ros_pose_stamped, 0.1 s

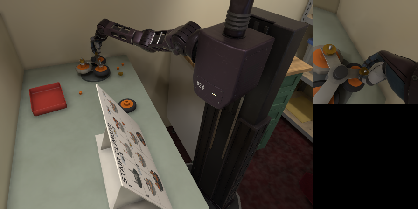R 166 -777 107, 0 1 -100, 13 -99 -1, 19, tips 14 24 104, 20 55 105, 5 56 105, -8 34 51, -17 33 47. Base. Camera 629 371 746, -47 -60 -65, -80 61 2
pose: {position: {x: 0.1664, y: -0.7775, z: 0.1067}, orientation: {x: -0.998, y: -0.065, z: 0.001, w: 0.004}}
gripper: {position: 0.0187}
thumb: {thumb_x: 0.0138, thumb_y: 0.0244, thumb_z: 0.1039}
index: {index_x: 0.0198, index_y: 0.0552, index_z: 0.1048}
middle: {middle_x: 0.0051, middle_y: 0.0561, middle_z: 0.1047}
ring: {ring_x: -0.0081, ring_y: 0.0336, ring_z: 0.0513}
little: {little_x: -0.0173, little_y: 0.0328, little_z: 0.0466}
base: {forward: 0.0000, left: 0.0000, turn_left: 0.000}

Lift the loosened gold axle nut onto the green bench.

pose: {position: {x: 0.1648, y: -0.7784, z: 0.1068}, orientation: {x: -0.959, y: -0.284, z: 0.001, w: 0.004}}
gripper: {position: 0.0040}
thumb: {thumb_x: 0.0138, thumb_y: 0.0414, thumb_z: 0.0979}
index: {index_x: 0.0189, index_y: 0.0482, index_z: 0.1026}
middle: {middle_x: 0.0050, middle_y: 0.0480, middle_z: 0.1015}
ring: {ring_x: -0.0081, ring_y: 0.0338, ring_z: 0.0499}
little: {little_x: -0.0172, little_y: 0.0327, little_z: 0.0452}
